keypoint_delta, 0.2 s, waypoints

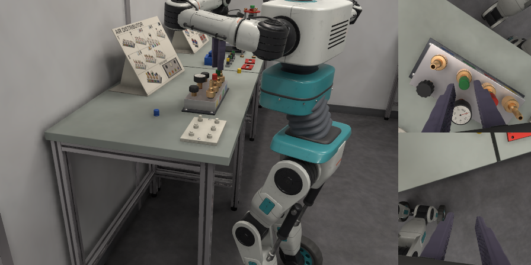R 377 362 1689, 0 100 0, 63 0 78, 40. L 84 392 1449, 0 100 0, 44 0 -90, 34. Base. Camera 1390, 1 43 90, 100 -2 0

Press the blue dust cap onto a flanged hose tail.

R500500500 L471484477503499495499499503 B500500500
